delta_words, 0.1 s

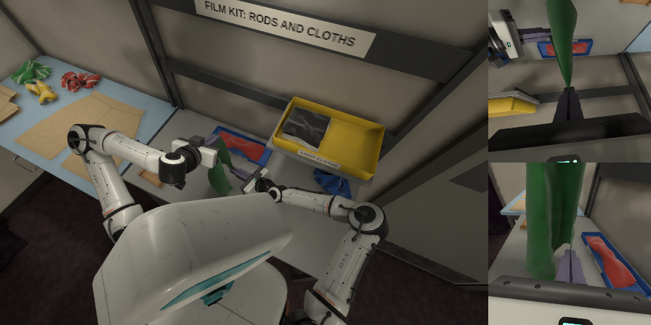R -55 864 451, -67 43 60, 67 0 74, 2. L -105 614 441, 27 59 76, -94 1 33, 2. Base. Camera 973, -1 87 49, 100 1 0

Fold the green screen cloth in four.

R right 1 near 5 tipnear 1 tipright 1 close 2 L left 5 down 1 near 2 tipnear 1 tipright 1 close 2 B500500500
